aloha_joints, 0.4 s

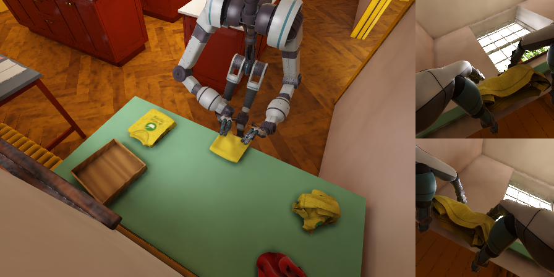R joints 45 25 -87 101 -90 -74 110, 545 115 -24, 92 23 -31, 30 7 95, 119, tips 21 -14 152, 30 127 154, 6 130 155. L joints -5 16 3 109 -8 30 24, 546 254 -8, 92 -23 -31, -30 8 -95, 119, tips 21 14 152, 30 -128 154, 6 -130 155. Torso joints 486. Base. Camera 1232 350 974, -51 -26 -82, -48 88 2
[-0.085, 0.274, 0.053, 1.901, -0.141, 0.518, 0.425, 1.00, 0.021, 0.014, 0.152, 0.030, -0.128, 0.154, 0.006, -0.130, 0.155, 0.789, 0.438, -1.524, 1.755, -1.563, -1.292, 1.912, 1.00, 0.021, -0.014, 0.152, 0.030, 0.127, 0.154, 0.006, 0.130, 0.155, 0.486, 0.000, 0.000, 0.000]

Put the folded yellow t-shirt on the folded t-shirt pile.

[-0.088, 0.260, 0.062, 1.900, -0.147, 0.549, 0.431, 0.87, 0.021, 0.002, 0.153, 0.030, -0.117, 0.155, 0.006, -0.120, 0.154, 0.800, 0.440, -1.540, 1.760, -1.581, -1.314, 1.916, 0.89, 0.021, -0.004, 0.153, 0.030, 0.118, 0.155, 0.006, 0.120, 0.155, 0.486, 0.000, 0.000, 0.000]
